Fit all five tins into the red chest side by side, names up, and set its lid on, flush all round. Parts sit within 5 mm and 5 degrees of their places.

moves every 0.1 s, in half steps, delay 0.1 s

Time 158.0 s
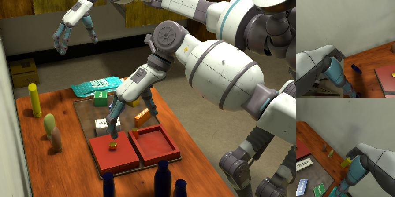C534 R439673595500600500421500439119t521486652i530630654m506630655e516661700 L495670471501600501580499560119t522514652i530370654m506370654e605645420

hold
B499498500
B497494500
B494489500
B490484500
B487478500
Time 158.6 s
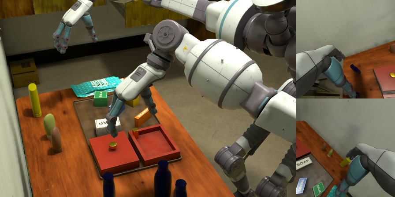C534 R438673598500600500421500439119t521486652i530630654m506630655e515661703 L495670474501600501580499560119t522514652i530370654m506370654e605645422

B484473500
B482470500
B481467500
B480465500
B479464500
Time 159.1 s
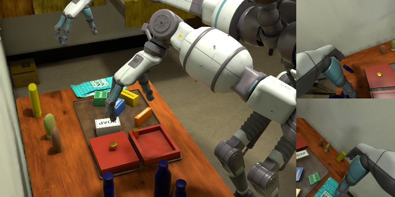C534 R436672616500600500421500439119t521486652i530630654m506630655e514661720 L493670493501600501580499560119t522514652i530370654m506370654e603645439

B478464500
B479464499
B480466499
B481468500
B483472500
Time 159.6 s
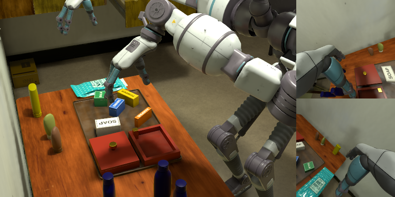C534 R433673639500600500420500439119t521486652i530630654m506630655e511661742 L490670515501600500580499560119t522514652i530370654m506370654e600645461

B486476500
B489480500
B491485500
B494491500
hold
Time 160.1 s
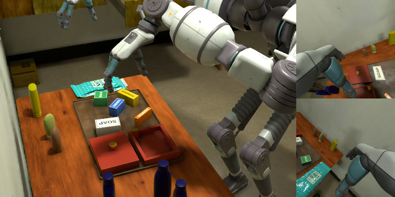C534 R432673651500600500420500439119t521486652i530630654m506630655e509661756 L488670527501600500580499560119t522514652i530370654m506370654e598645475

hold
hold
hold
hold
hold
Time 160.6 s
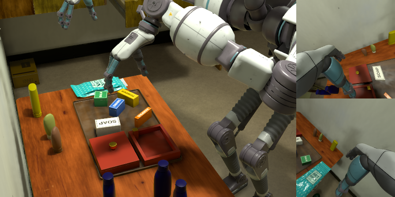C534 R432673651500600500420500439119t521486652i530630654m506630655e509661757 L488670528501600501580499560119t522514652i530370654m506370654e598645476

hold
hold
L505522515500514500500t500499500i500501500m500502500
L511546535500532500500t500495501i500505501m500505500
L516566550500546500500t500492501i500508501m500508500
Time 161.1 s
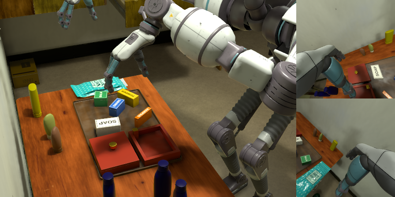C534 R432673652500600500420500439119t521486652i530630654m506630655e509661757 L489673530501600500584499554119t522513652i530372654m506371654e599647476

L518576559500552500500t500490501i500509501m500510500e524554485
L519582563502556500500t500490500i500510500m500511500e525554487
L519582563502558500500t500490500i500510500m500511500
L519582563502558500500t499490500i500510500m500511500
L519586563502558500500t500489500i500510500m500511500
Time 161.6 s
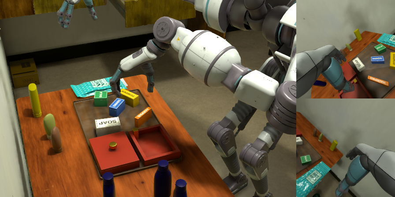C534 R432672652500600500420500439119t521486652i530630654m506630655e509661757 L494693546501600499600499508090t522497653i530387655m506387654e604660473

L517586563502558500500t500489500i500511500m500511500e511556498
L518586561502556500500t500489500i500510500m500511500e506550501
L520582559502556500500t500490500i500510500m500511500
L519578557502554500500t500491500i500510500m500511500
L515564546502542500500t500491500i500511500m500511500
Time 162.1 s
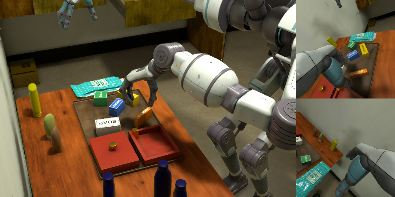C534 R432673652500600500420500439119t521486652i530630654m506630655e509661757 L499713561500600500592500461059t521482653i530402655m506403654e605675473

L510544533502530500500t500491500i500511500m500511500
L505522517502516500500t500491500i500506500m500505500
Lt500492500i500506500m500505500
Lt500495499i500506499m500503499
Lt500501500i500502500m500501500
